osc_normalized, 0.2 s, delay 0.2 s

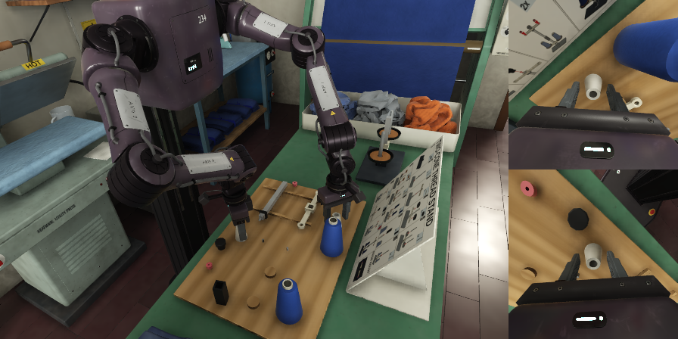R 268 -119 44, 0 0 -100, -69 72 0, 51. L 518 38 46, 0 0 -100, -67 -74 0, 52. Base. Camera 697 -696 756, -43 70 -57, 88 47 -9

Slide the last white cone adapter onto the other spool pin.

[-0.002, 0.001, 0.003, 0.002, 0.004, 0.000, 1.00, 0.000, 0.000, 0.000, 0.000, 0.000, 0.000, 1.00, 0.000, 0.000, 0.000]
